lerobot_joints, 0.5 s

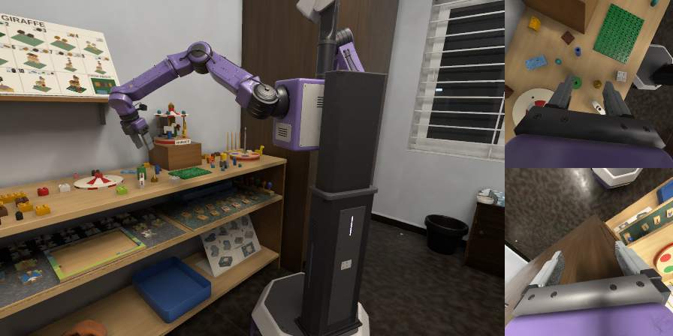R joints 163 -19 -27 115 47 -71 -17, 426 -337 1031, 0 0 -100, 0 100 0, 94. L joints 134 30 -59 78 79 -90 69, 383 632 931, 28 -34 -90, -78 -62 0, 56. Torso joints 707. Base. Camera -790 660 1120, 89 -40 -24, -40 -92 3
{"right_j1.pos": 163.5, "right_j2.pos": -18.8, "right_j3.pos": -26.7, "right_j4.pos": 115.5, "right_j5.pos": 47.4, "right_j6.pos": -71.1, "right_j7.pos": -17.3, "right_grip.pos": 100, "left_j1.pos": 133.8, "left_j2.pos": 30.3, "left_j3.pos": -59.3, "left_j4.pos": 78.2, "left_j5.pos": 78.6, "left_j6.pos": -90.5, "left_j7.pos": 68.5, "left_grip.pos": 60, "t1.pos": 707.4, "forward.pos": 0.0, "left.pos": 0.0, "turn_left.pos": 0.0}

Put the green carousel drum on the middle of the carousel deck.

{"right_j1.pos": 163.4, "right_j2.pos": -18.8, "right_j3.pos": -26.8, "right_j4.pos": 115.4, "right_j5.pos": 47.4, "right_j6.pos": -71.1, "right_j7.pos": -17.4, "right_grip.pos": 100, "left_j1.pos": 133.7, "left_j2.pos": 47.3, "left_j3.pos": -51.9, "left_j4.pos": 74.8, "left_j5.pos": 89.7, "left_j6.pos": -84.2, "left_j7.pos": 70.1, "left_grip.pos": 60, "t1.pos": 707.3, "forward.pos": 0.0, "left.pos": 0.0, "turn_left.pos": 0.0}
